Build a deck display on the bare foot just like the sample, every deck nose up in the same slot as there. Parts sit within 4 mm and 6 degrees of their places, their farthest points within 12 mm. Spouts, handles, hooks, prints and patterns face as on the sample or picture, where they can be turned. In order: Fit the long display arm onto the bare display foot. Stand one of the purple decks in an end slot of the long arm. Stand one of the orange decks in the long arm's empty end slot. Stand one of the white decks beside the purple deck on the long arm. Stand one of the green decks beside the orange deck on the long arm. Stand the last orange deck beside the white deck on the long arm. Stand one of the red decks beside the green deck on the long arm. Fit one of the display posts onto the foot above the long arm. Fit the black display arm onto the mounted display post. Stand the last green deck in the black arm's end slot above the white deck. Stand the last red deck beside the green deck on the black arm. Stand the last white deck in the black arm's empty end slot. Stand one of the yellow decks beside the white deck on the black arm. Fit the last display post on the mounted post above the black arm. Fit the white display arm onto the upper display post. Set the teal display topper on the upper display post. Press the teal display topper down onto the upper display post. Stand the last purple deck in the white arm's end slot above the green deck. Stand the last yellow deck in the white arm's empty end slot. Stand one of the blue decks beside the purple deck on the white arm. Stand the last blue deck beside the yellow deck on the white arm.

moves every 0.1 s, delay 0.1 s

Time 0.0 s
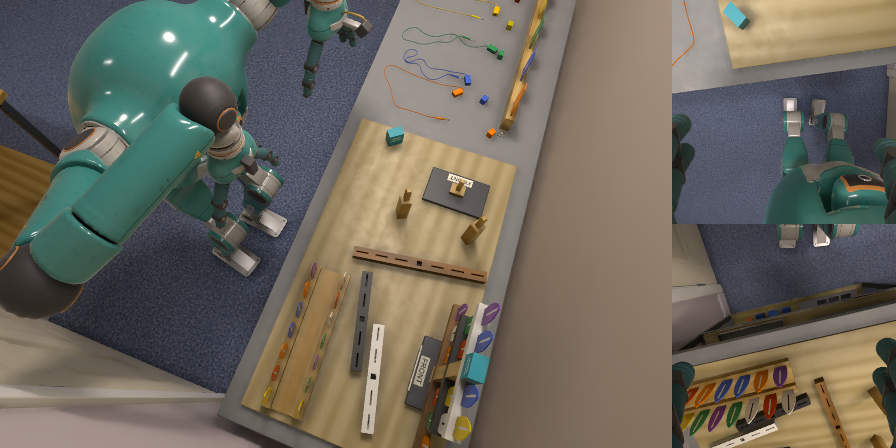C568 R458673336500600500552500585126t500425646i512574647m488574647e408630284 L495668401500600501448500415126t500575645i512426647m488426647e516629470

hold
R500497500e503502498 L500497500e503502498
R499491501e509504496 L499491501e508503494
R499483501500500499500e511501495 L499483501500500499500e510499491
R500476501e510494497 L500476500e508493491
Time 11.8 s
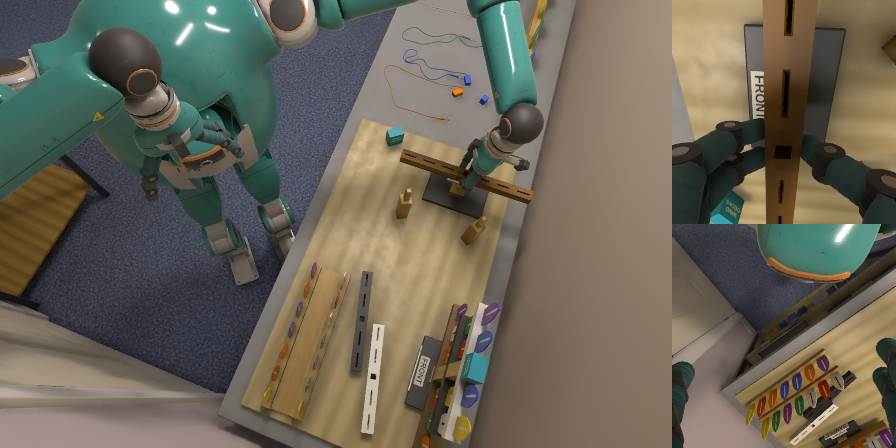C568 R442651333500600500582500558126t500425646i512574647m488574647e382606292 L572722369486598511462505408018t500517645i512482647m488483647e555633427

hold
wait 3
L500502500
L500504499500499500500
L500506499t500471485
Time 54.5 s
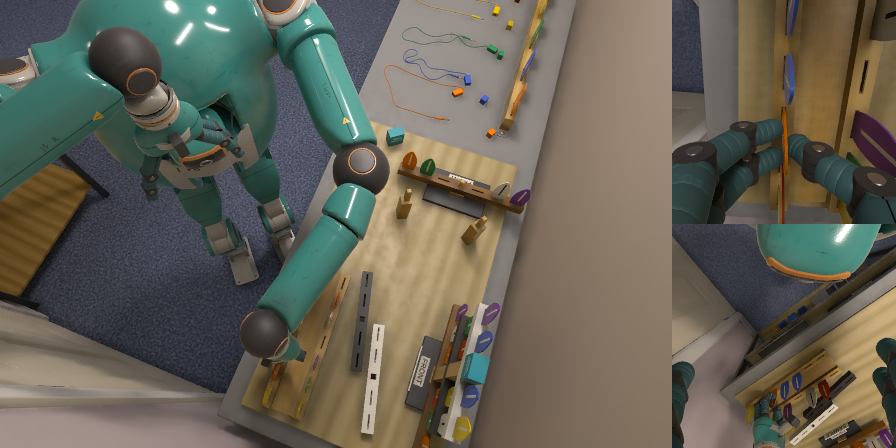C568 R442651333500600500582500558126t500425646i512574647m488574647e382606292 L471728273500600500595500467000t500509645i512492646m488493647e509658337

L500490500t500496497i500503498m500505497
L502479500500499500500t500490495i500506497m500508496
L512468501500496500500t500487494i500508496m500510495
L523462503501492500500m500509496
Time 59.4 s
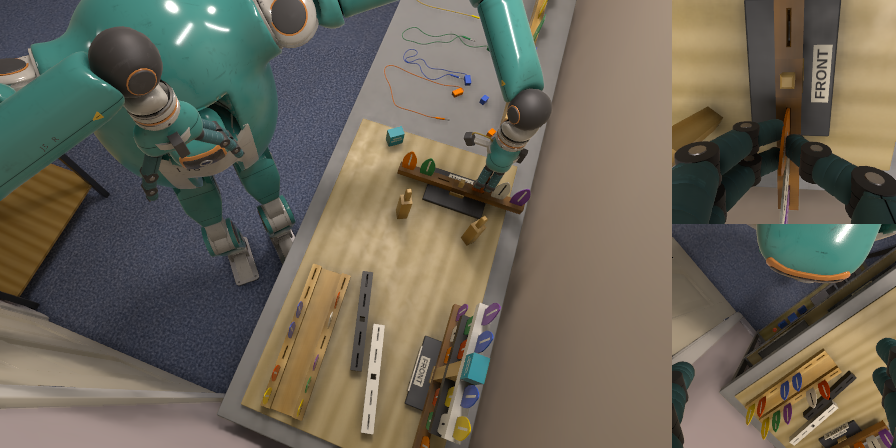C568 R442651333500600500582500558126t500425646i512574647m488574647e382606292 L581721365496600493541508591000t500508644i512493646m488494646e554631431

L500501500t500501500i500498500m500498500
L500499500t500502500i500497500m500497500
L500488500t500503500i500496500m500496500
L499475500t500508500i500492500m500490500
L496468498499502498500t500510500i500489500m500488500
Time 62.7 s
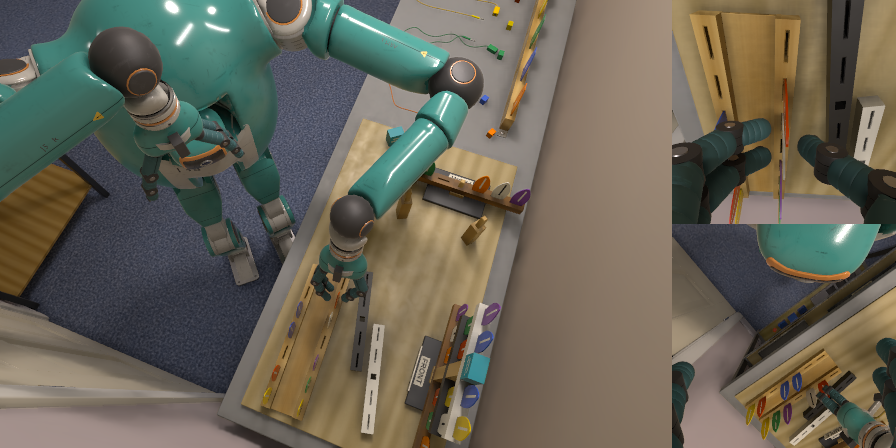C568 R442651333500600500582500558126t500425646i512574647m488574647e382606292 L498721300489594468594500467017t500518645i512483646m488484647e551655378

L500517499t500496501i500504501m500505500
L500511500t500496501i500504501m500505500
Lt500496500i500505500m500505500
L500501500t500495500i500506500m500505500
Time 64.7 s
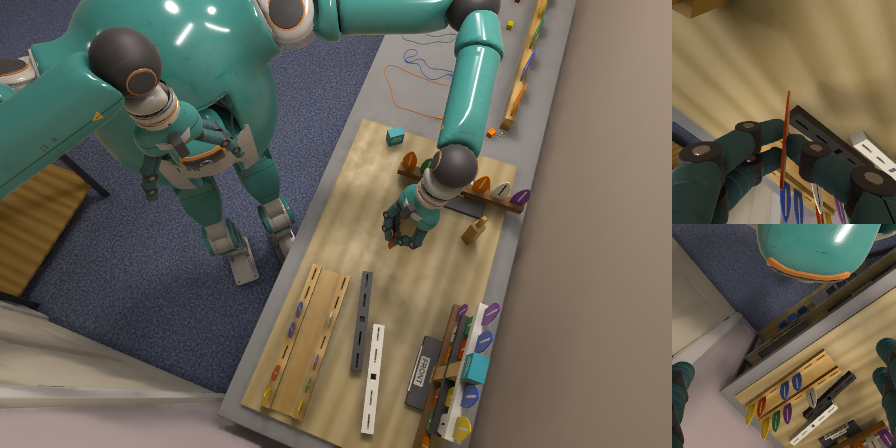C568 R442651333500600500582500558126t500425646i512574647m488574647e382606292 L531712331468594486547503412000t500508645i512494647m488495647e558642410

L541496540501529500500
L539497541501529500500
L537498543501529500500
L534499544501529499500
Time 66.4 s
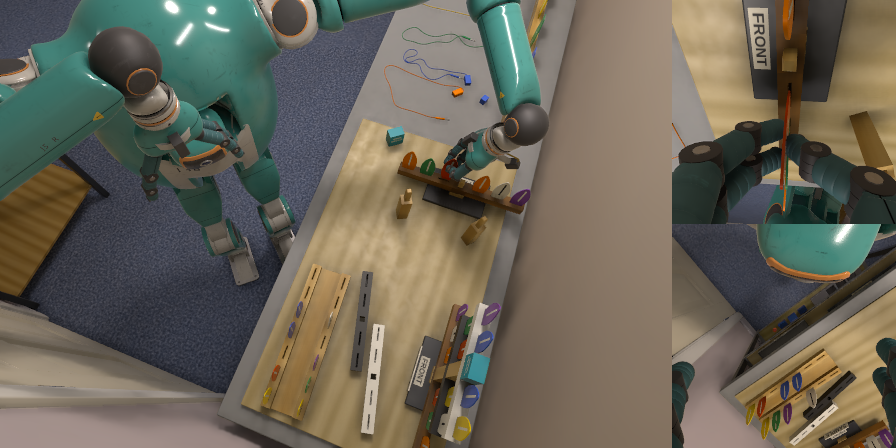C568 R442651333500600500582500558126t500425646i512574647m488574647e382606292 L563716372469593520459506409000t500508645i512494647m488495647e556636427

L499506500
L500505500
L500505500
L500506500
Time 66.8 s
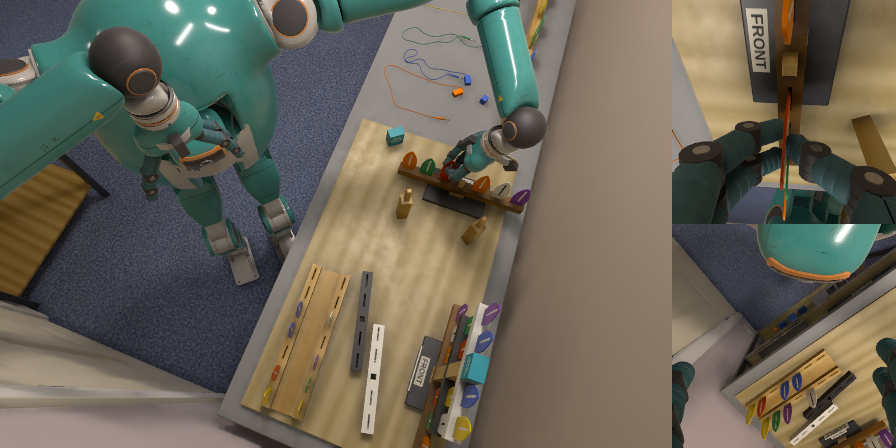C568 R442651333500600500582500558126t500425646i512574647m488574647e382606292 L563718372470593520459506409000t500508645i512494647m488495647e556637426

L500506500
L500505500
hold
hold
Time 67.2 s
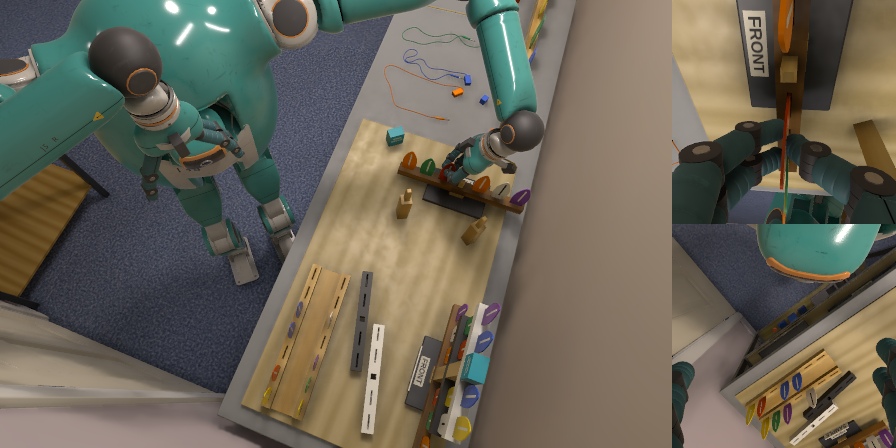C568 R442651333500600500582500558126t500425646i512574647m488574647e382606292 L563721372469593520459506409000t500508645i512494647m488495647e557638426

hold
L500501500t500494498i500505498m500505498
Lt500501500i500501500m500501500
Lt500501500i500498500m500499500
L500498499t500502500i500497500m500497500
L500487500t500503499i500496499m500496499
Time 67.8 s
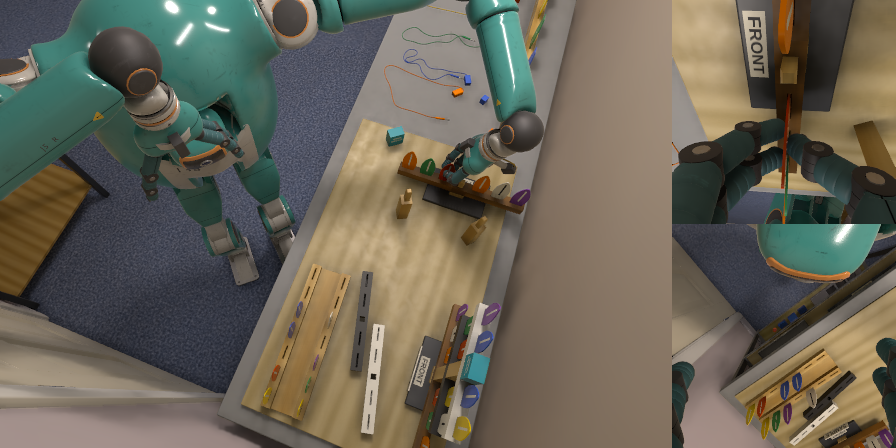C568 R442651333500600500582500558126t500425646i512574647m488574647e382606292 L563721372469593520459506409000t500510646i512493647m488494647e557638426

L499474500t500508500i500492500m500490500
L497466499499499499500t500516500i500484500m500483500
L493465496498497498500t500522500i500478500m500477500
L480470489497490496500t500520500i500478500m500478500
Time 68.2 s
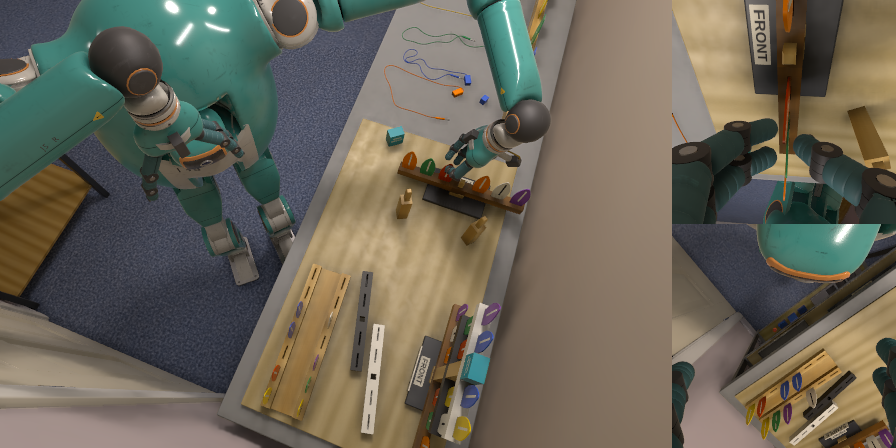C568 R442651333500600500582500558126t500425646i512574647m488574647e382606292 L562711372470594519460506409016t500518646i512485647m488485647e555634428

L468478481496482495500
L458483474496476494500
L455486472496475493500
L462493477497479494500m500499500
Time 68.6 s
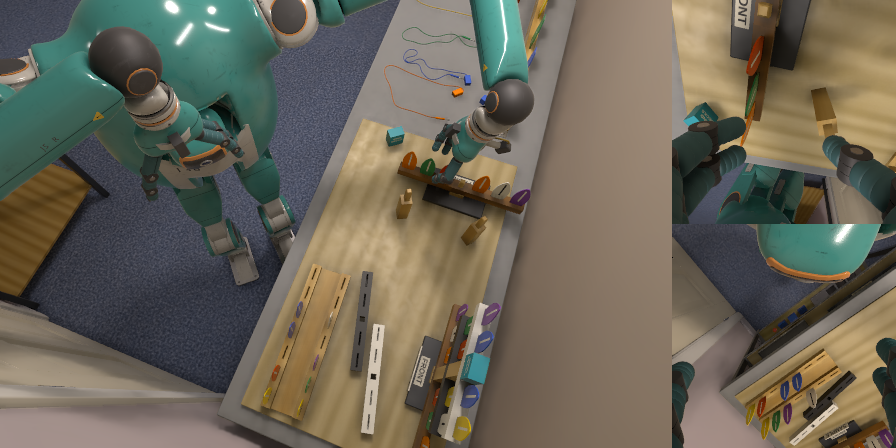C568 R442651333500600500582500558126t500425646i512574647m488574647e382606292 L550701363475597507484503401056t500537646i512464647m488464647e553628432

L473502483498484495500
L486515490499491497500
L496524496499497498500e503506495
L500518499e501501497
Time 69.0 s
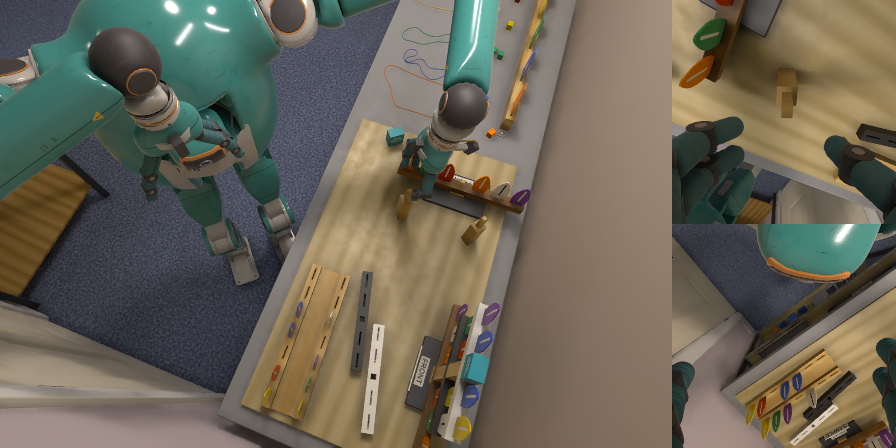C568 R442651333500600500582500558126t500425646i512574647m488574647e382606292 L537701355482598499507500400058t500538646i512463647m488463647e554629429

L500506500
hold
hold
hold
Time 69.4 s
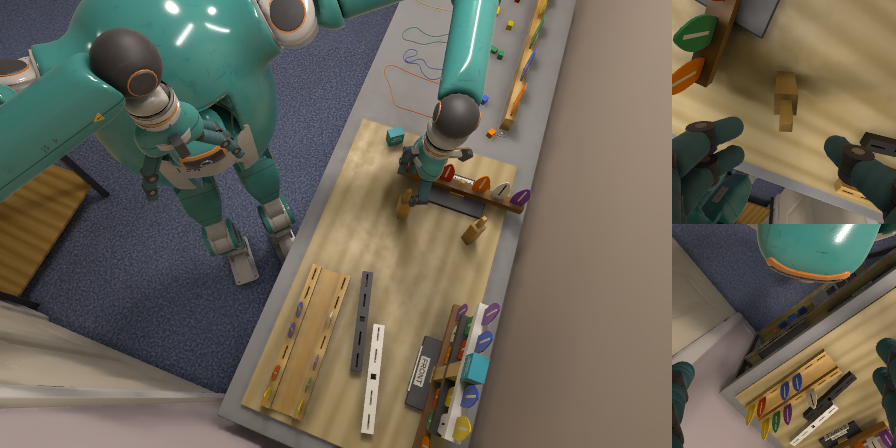C568 R442651333500600500582500558126t500425646i512574647m488574647e382606292 L537706355483599498508500400058t500538646i512463647m488463647e554630428

hold
L501511500t500495500i500505500m500505500
L501523499501500501500
L501532499t500495500i500505500m500505500
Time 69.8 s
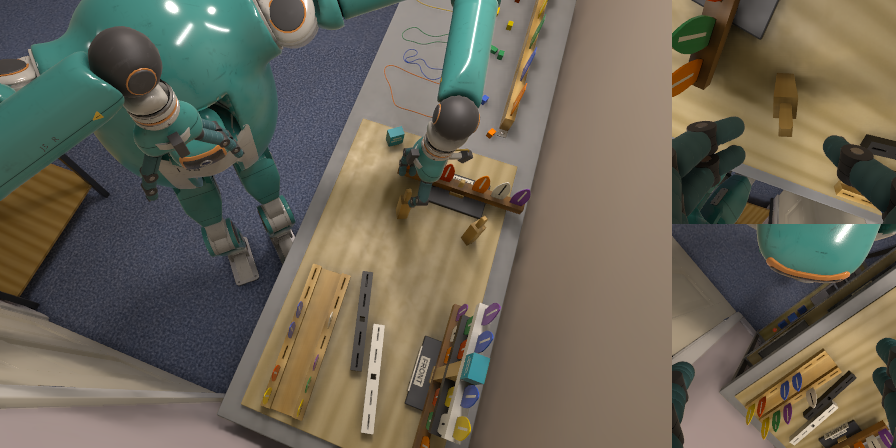C568 R442651333500600500582500558126t500425646i512574647m488574647e382606292 L537709355483599499508500400054t500536646i512465647m488465647e555630428

L500538499t500495500i500505500m500505500
L500538500t500495500i500505500m500505500
L500536500t500495500i500506500m500505500
L500529500t500495500i500506500m500505500
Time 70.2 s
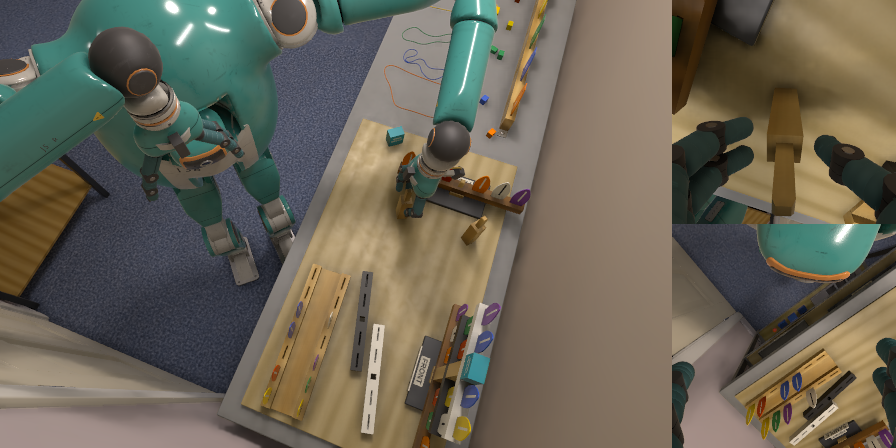C568 R442651333500600500582500558126t500425646i512574647m488574647e382606292 L537725355482598499508501400042t500530646i512471647m488471647e557637424

L500522500t500495500i500506500m500505500
L500513500t500495500i500506500m500505500
L500507500t500495500i500506500m500505500
L501503500t500495500i500506500m500505500
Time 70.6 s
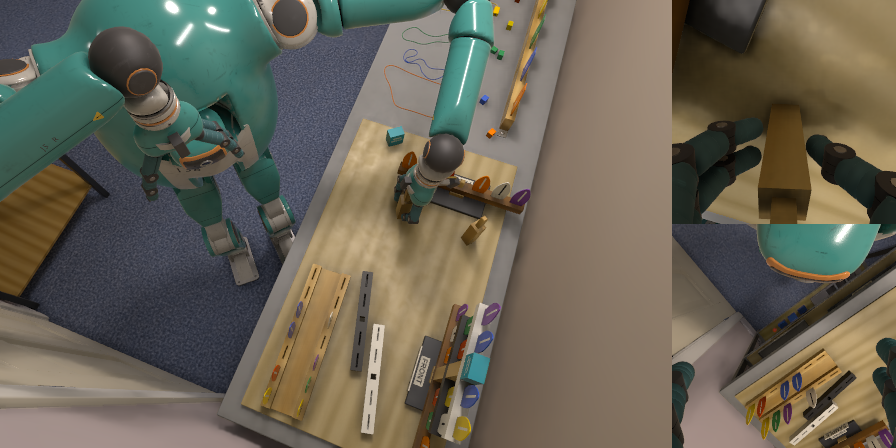C568 R442651333500600500582500558126t500425646i512574647m488574647e382606292 L537734355482598499508501400030t500524646i512478647m488477647e558642422

Lt500495500i500506500m500505500
L500500500t500495500i500506500m500505500
Lt500499500i500501500m500506500
Lt500496498i500504498m500503499
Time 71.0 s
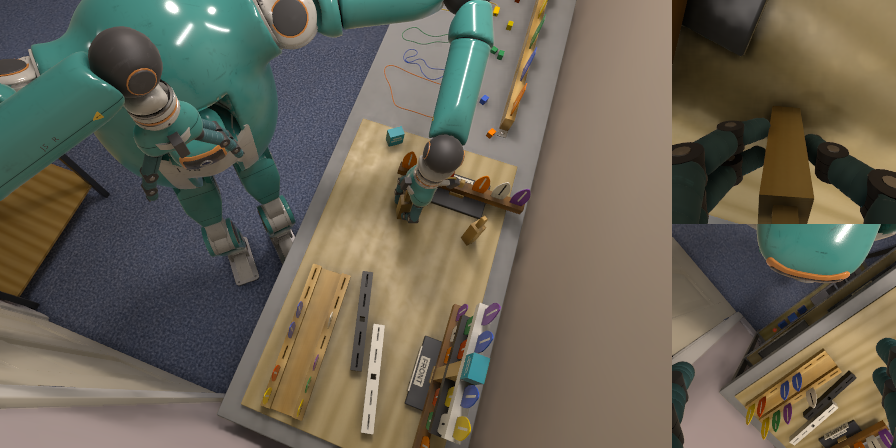C568 R442651333500600500582500558126t500425646i512574647m488574647e382606292 L537734355482598499508500400021t500520646i512482648m488481647e558643422

L500498500t500491496i500507497m500506497
L500489500t500486494i500511496m500509496
L503478500t500486495
L514473501501504500500
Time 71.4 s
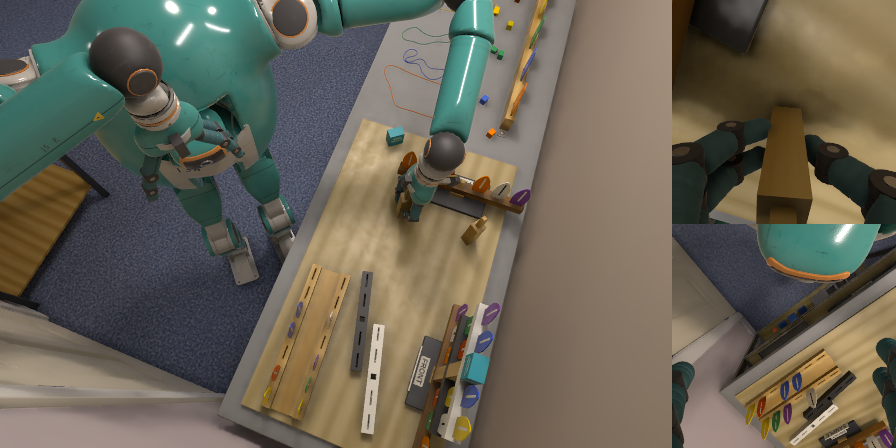C568 R442651333500600500582500558126t500425646i512574647m488574647e382606292 L538731355482598499508500400019t500519645i512483647m488482646e558642422

L524471502501509500500
L536470502501513500500
L543470504501516500500
L546471508501517500500
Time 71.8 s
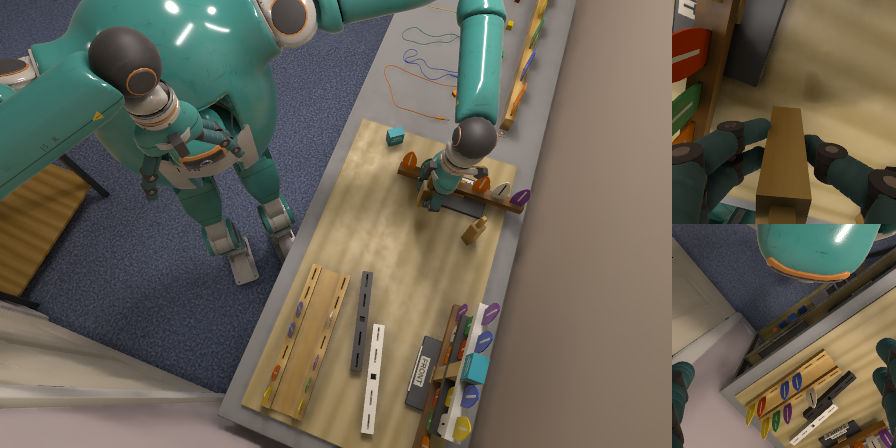C568 R442651333500600500582500558126t500425646i512574647m488574647e382606292 L550718356483598503493502400019t500519645i512483647m488482646e556636425

L546476513501517500500
L540487521501515499500
L530499526501513499500
L518511521501509499500
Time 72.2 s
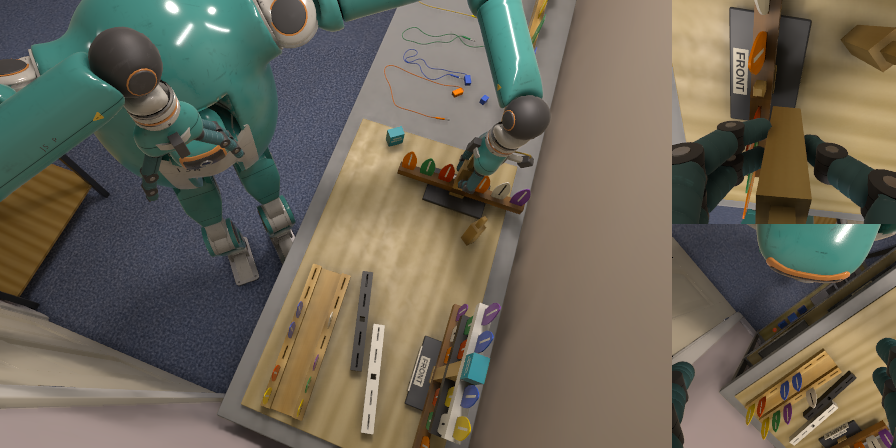C568 R442651333500600500582500558126t500425646i512574647m488574647e382606292 L569710364484598508470503405019t500519645i512483647m488482646e555633427

L508517512501505499500
L502513505
hold
hold
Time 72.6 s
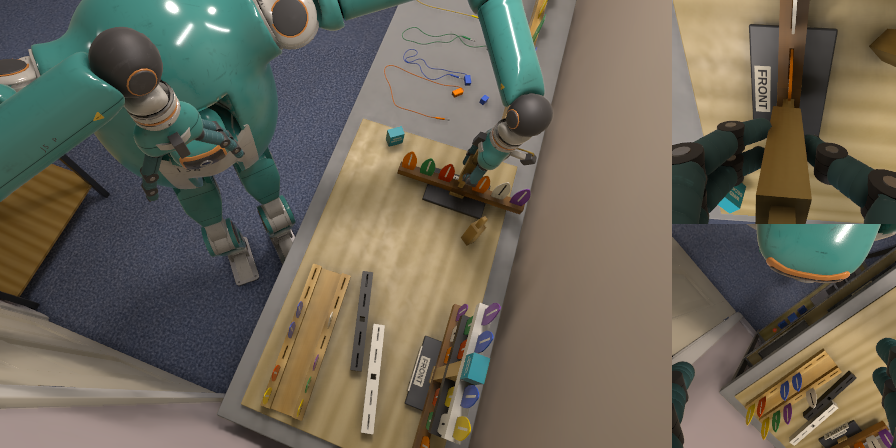C568 R442651333500600500582500558126t500425646i512574647m488574647e382606292 L572715369485598510463504407019t500519645i512483647m488482646e555633429

hold
L500504499499498500500
L500507499499497501500
L500509500
L500509500
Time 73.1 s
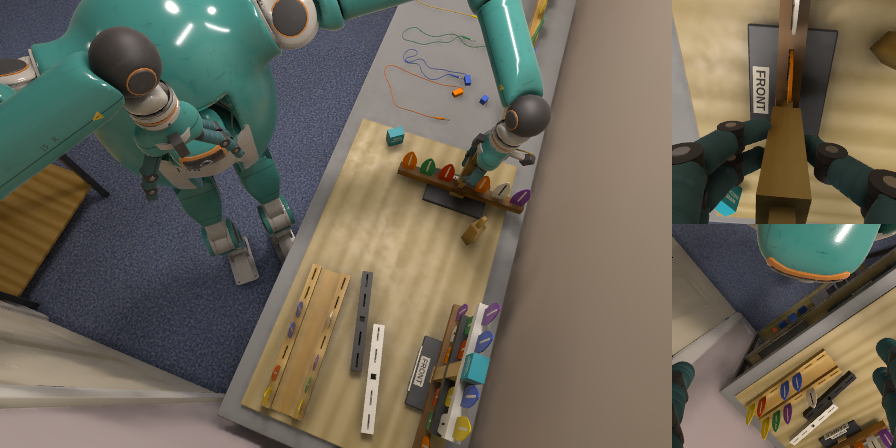C568 R442651333500600500582500558126t500425646i512574647m488574647e382606292 L572717369485598509465503406019t500519645i512483647m488482646e555633429

L500511500
L500514500
L500517501
L500518502
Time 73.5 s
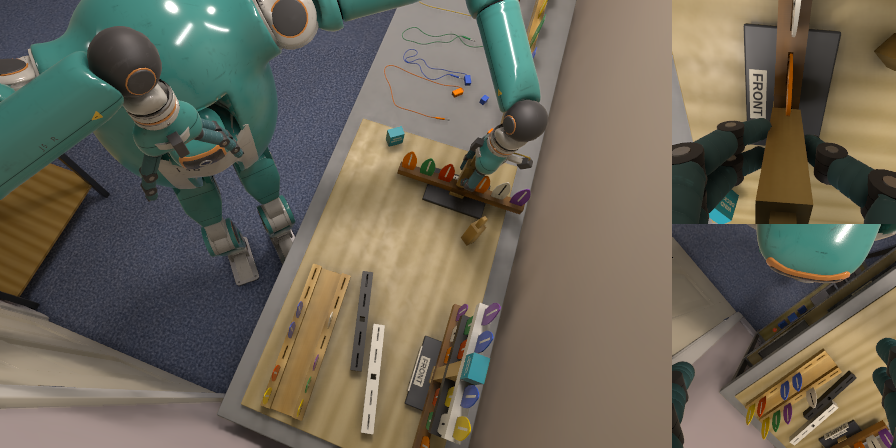C568 R442651333500600500582500558126t500425646i512574647m488574647e382606292 L572721368485598509466503406019t500519645i512483647m488482646e556635428

L500517502
L501514502
L501514502
L500515503501500501500
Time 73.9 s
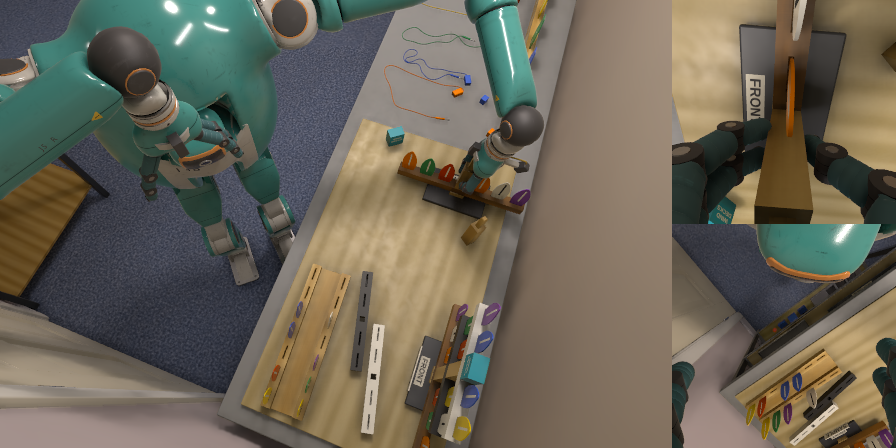C568 R442651333500600500582500558126t500425646i512574647m488574647e382606292 L572724368485598508466503406019t500519645i512483647m488482646e556637428

L500516503
hold
hold
L498509503
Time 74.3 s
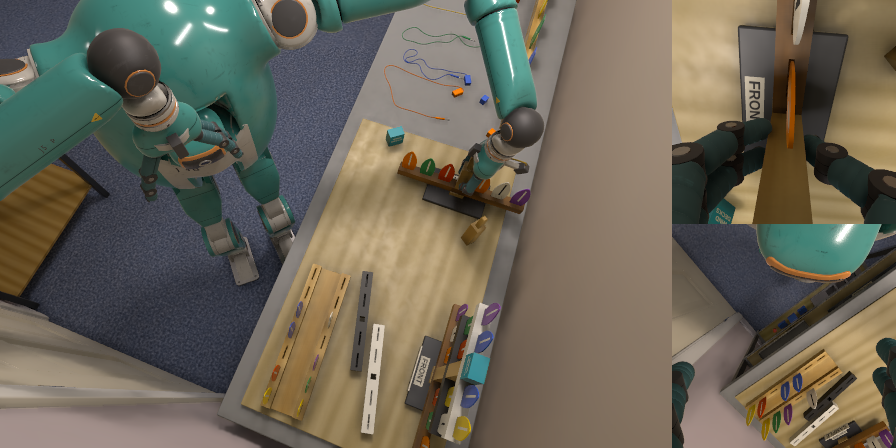C568 R442651333500600501582500557126t500425646i512574647m488574647e382606292 L573726368483598509466502406019t500519645i512483647m488482646e556638427

hold
L497506504
L498508504501500499500
L498509504
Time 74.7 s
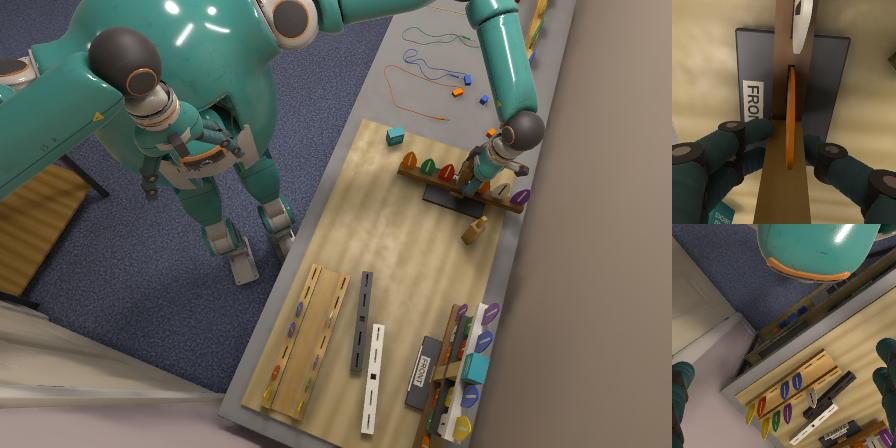C568 R442651333500600500582500558126t500425646i512574647m488574647e382606292 L573727368483598509465502406019t500519645i512484646m488482646e557639426

L498508504
hold
hold
hold
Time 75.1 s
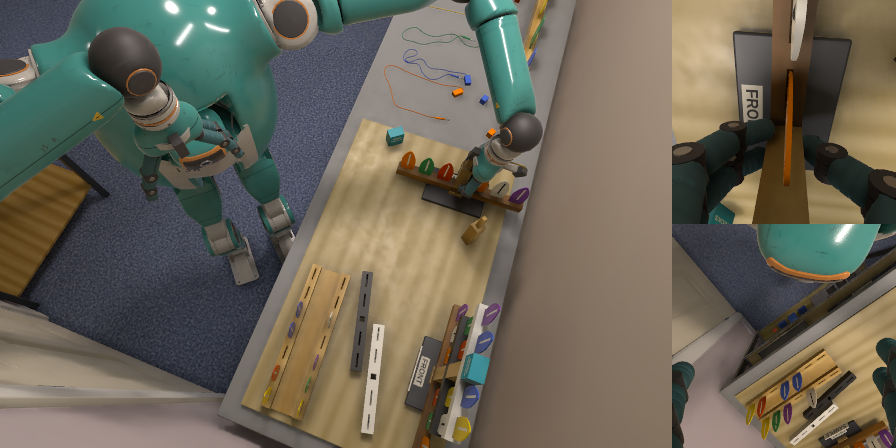C568 R442651333500600500582500558126t500425646i512574647m488574647e382606292 L573729369483598509465503406018t500519645i512485646m488482646e557639426

Li500506498m500509497
L499504502
L499504502
L499506502
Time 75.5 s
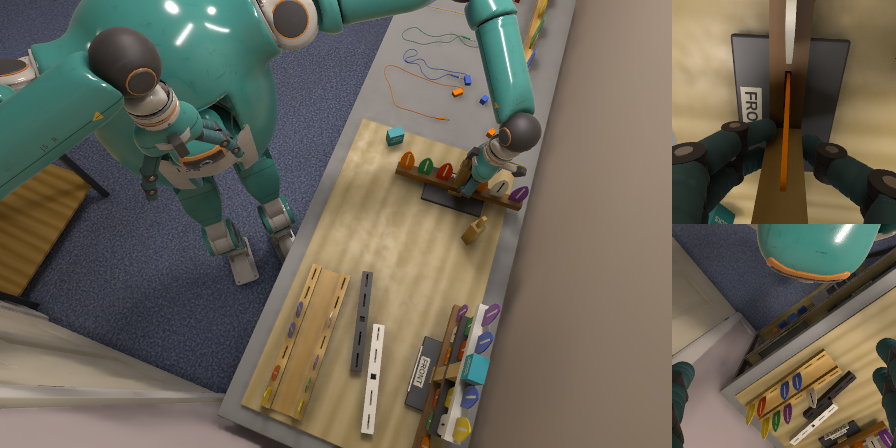C568 R442651333500600500582500558126t500425646i512574647m488574647e382606292 L572729369483598509465503406017t500518645i512486646m488482646e557639426

L500507502
L500508503501500500500e500499498
L500508503
hold
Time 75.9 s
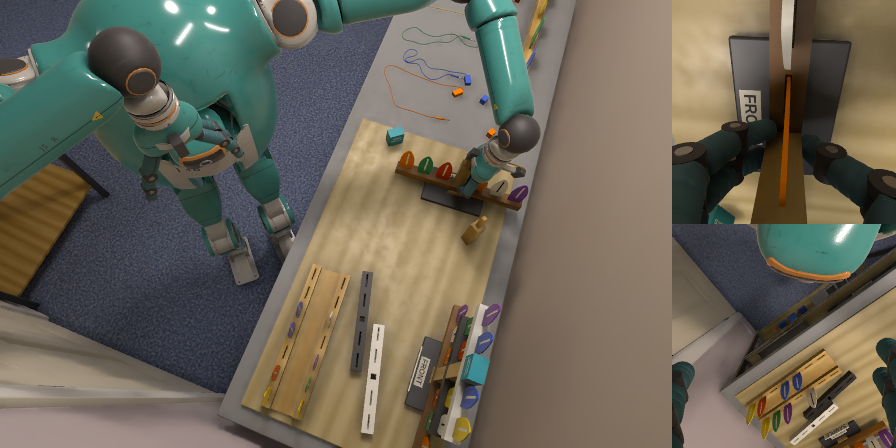C568 R442651333500600500582500557126t500425646i512574647m488574647e382606292 L573730369483598510465504406017t500518645i512487645m488482646e557639426

hold
hold
hold
hold
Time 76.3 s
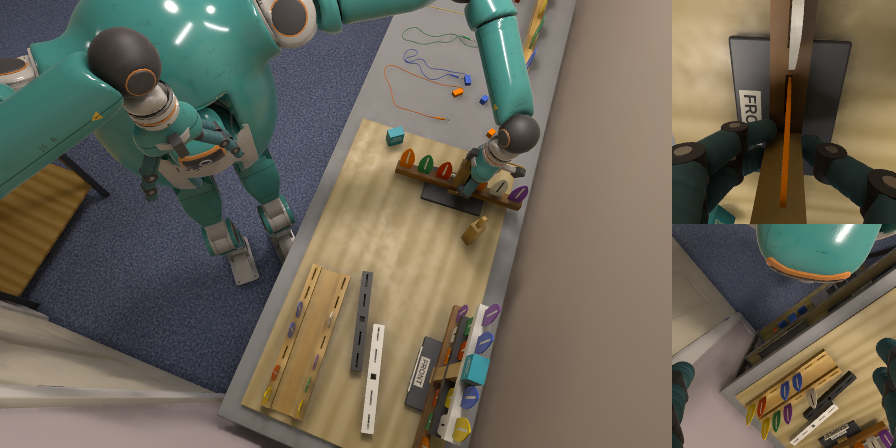C568 R442651333500600500582500558126t500425646i512574647m488574647e382606292 L573730369484598510465504406017t500518645i512487645m488482646e557639426

hold
Li500504499m500510496
Lt500491497i500503500m500508498
L499504501t500497499i500501500m500503499
L499502501t500501500i500499500m500499500
L500501500t500502500i500498500m500498500
L500499500t500503500i500496500m500497500
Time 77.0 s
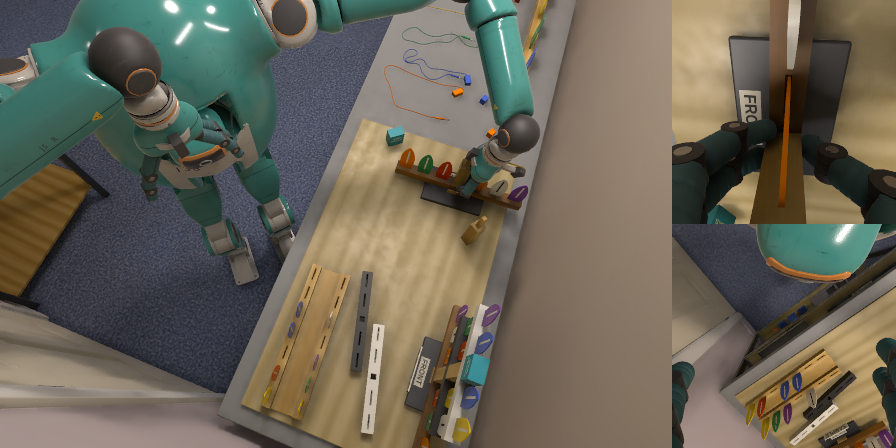C568 R442651333500600500582500558126t500425646i512574647m488574647e382606292 L572730370484598510465504406018t500519645i512487645m488481646e557639426

Lt500504500i500495501m500496500
L500498500t500511500i500485501m500490500
L502491499
L503483498m500493500
